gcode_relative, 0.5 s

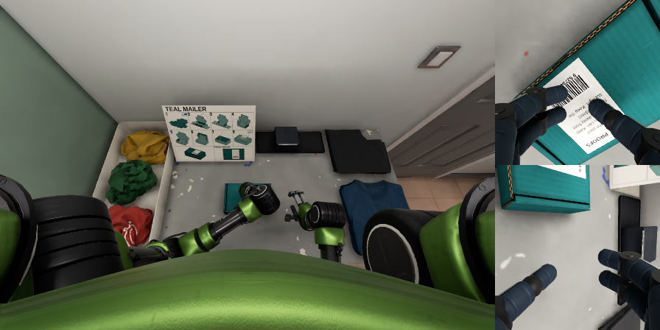R 280 -187 150, 65 20 -74, 74 5 67, 40, tips 0 -29 146, 12 28 146, -12 28 147. L 294 -10 101, 0 -2 -100, 71 71 -1, 20, tips 0 19 145, 12 -18 146, -12 -18 146. Base. Head 0 65. Camera 90 0 903, 43 0 -90, 0 -100 0

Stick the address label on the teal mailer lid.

T1 G91 G1 X-0.8 Y-6.5 Z8.1 A-1.7 B0.3 C-0.2 S39.6
T2 G91 G1 X4.3 Y-1.4 Z-22.2 A0.0 B0.0 C0.0 S20.2
T2 M100 (index) 0.0 -0.1 1.0
